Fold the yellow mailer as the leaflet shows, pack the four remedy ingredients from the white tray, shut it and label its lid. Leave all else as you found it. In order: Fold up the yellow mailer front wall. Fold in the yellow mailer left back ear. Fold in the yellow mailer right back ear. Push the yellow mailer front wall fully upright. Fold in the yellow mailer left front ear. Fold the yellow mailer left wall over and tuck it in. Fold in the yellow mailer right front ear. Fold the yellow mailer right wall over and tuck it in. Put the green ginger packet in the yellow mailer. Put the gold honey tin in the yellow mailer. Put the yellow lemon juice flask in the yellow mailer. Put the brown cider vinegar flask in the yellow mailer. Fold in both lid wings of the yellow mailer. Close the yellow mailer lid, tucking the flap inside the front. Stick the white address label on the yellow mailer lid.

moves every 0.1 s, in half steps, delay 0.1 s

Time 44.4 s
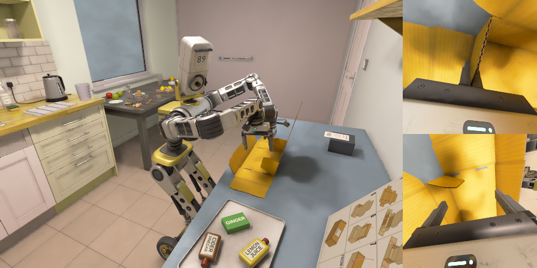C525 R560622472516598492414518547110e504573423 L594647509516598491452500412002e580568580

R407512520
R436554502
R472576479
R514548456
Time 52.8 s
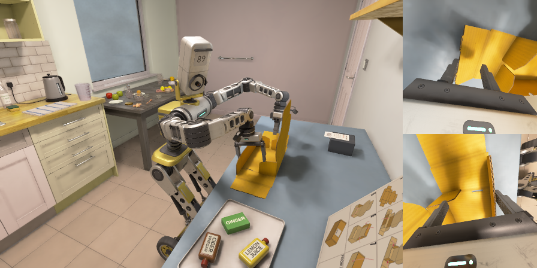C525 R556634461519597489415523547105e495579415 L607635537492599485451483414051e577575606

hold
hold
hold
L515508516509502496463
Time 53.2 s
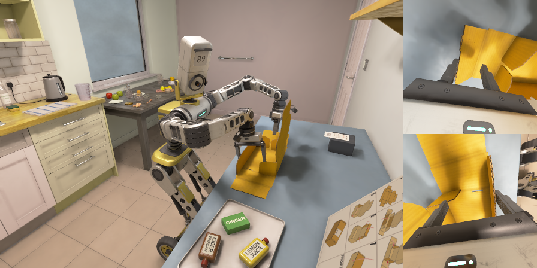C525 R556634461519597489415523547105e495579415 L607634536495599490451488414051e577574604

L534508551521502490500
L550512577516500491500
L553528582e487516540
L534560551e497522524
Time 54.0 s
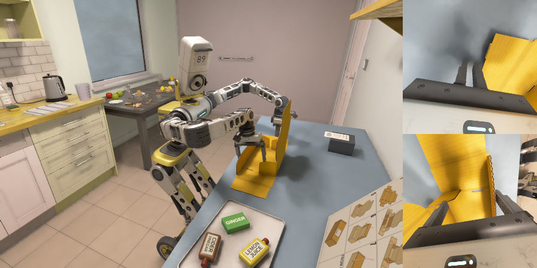C525 R556634461520597489415523547105e495579415 L615647549500600500450500413014e577578608

L488448471
L484432462
L480430452496502501522e494462480
L477438446484502498500e490472498
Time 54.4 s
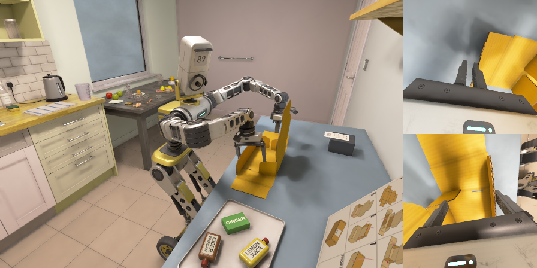C525 R556634461520597489415523547105e495579415 L611635544501600500450500413014e576572605

L476450441471502493540e488490518
L476464435466502494540e492500519
L473472430469504499540e496500507
L472484426471504502540e502504498
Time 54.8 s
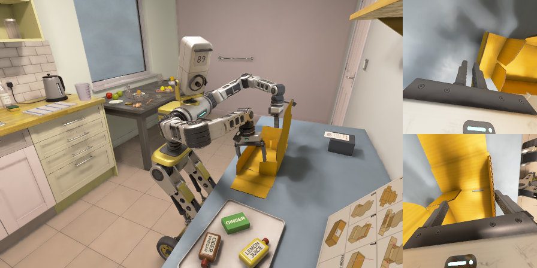C525 R556634461520597488415523547105e495579415 L605625532504598480449485415026e575571608

L472496424469504501529e505508497
L472512424469506503500e507514497
L471524430472506506500
L470532450477506509500
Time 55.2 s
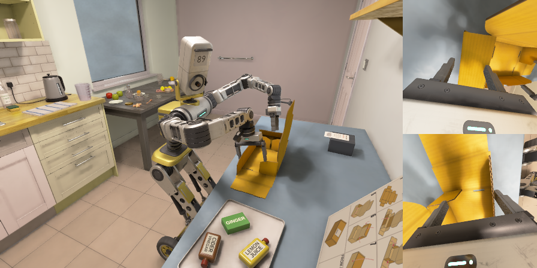C525 R556633461521597488415524547105e495579415 L597625515501590457446465424071e576574607

L473532467482506508494
L467524456
L465514439502500502488
L478510454512496494500
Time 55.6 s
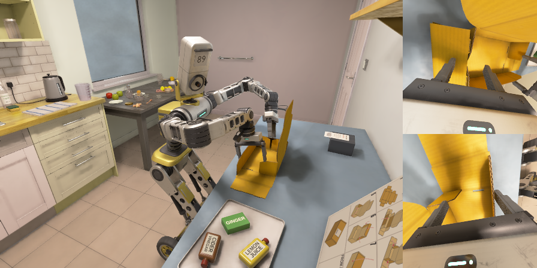C525 R556634461520597488415523547105e495579415 L591628507499587451445459427054e578575603

L493520476517494489487e502466455
L507526495520492482500
L514528503522492476500
L516532504518490473500
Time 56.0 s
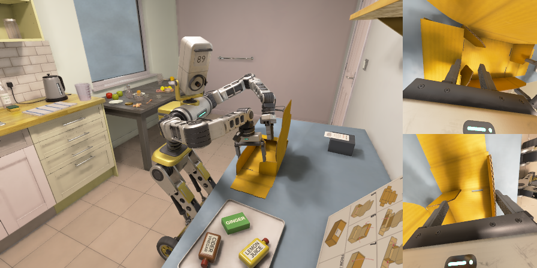C525 R556634461520597489415523547105e495579415 L590630505511592463445475421041e578567595

L514530501514490474500
L511518498510494484500
hold
L507504497500498500500
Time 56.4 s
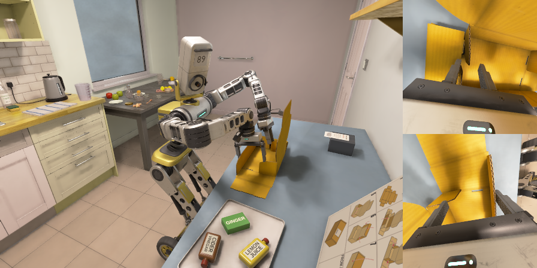C525 R556634461520597489415523547105e495579415 L591634505527592472446490416041e577564590

hold
L505506497500500500500
hold
hold
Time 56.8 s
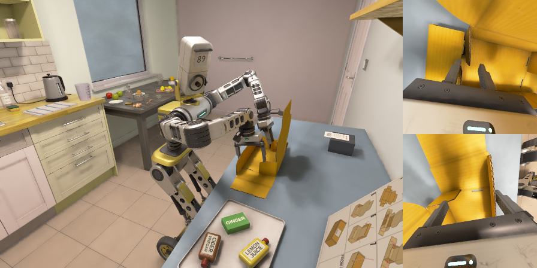C525 R556634461520597489415523547105e495579415 L591634506527592472447490416041e577564590

L505504497
hold
hold
L504504499
hold
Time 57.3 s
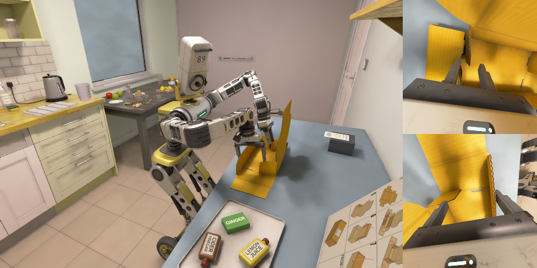C525 R556634461520597489415523547105e495579415 L591634506527592472447490416041e577564590

hold
hold
L522492521499500506460
L538480541497500512500
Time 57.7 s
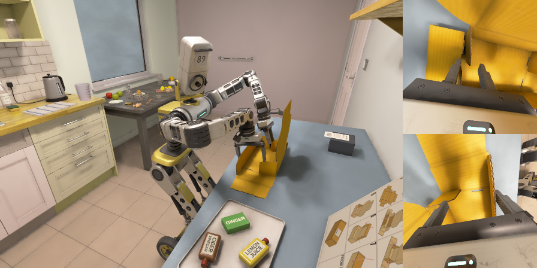C525 R556634461520597489415523547105e495579415 L593633508526592472447490416031e577565593

L534480538496502516500
L520492521494504517507
L519498523487506520500
L527498535481508522525e490536561
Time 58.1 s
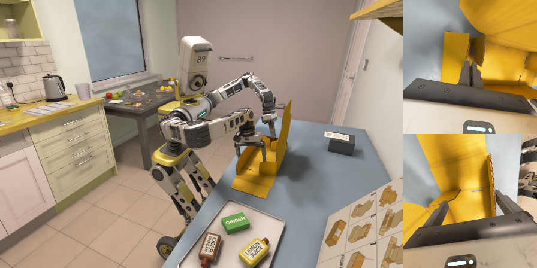C525 R556634461520597489415523547105e495579415 L597629515514593466446478419005e576570603

L538500552476510523500
L544510561476510523500
L534518542486506515500
L519522515496502507500
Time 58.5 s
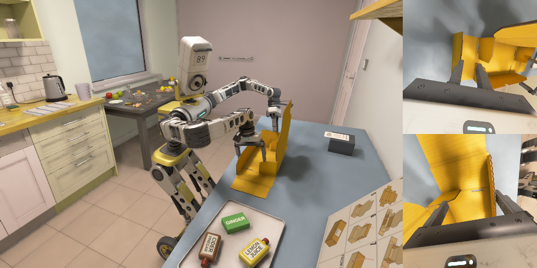C525 R556634461520597489415523547105e495579415 L604627526498587451446457427029e573579617

hold
hold
hold
R505536495 L502492490500500502500
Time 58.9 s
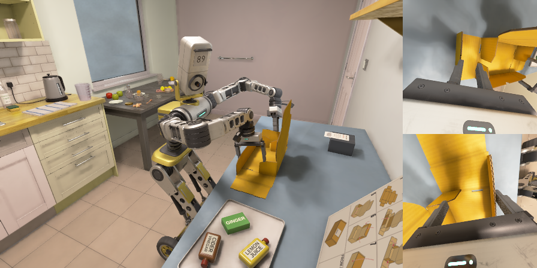C525 R556634461520597489415523547105e495579415 L604627526497587451446457427029e573579617

R510534494 L498464491498500502491
R512532490 L501440496493502505500
R515530489 L510436508488504506486e489490512
L526468528484504509500e486508524
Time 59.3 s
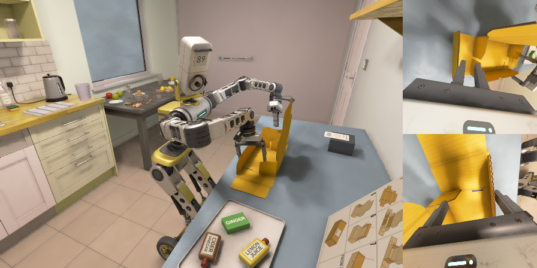C525 R556633461519598490415522547105e496579415 L603615527494584447446452430004e571577618

L537510543483504511500
L537558543483504513500
L526588528485506511500
L512604509490504506500
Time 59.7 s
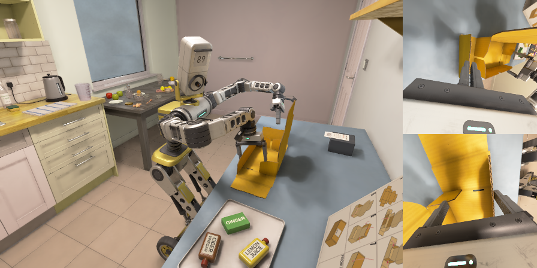C525 R557633461519598490415522547105e496579415 L609626536485576436448439440004e570586624

L504600493495502503500e503530503
L500566490498500502500e505512497
L502528492
hold
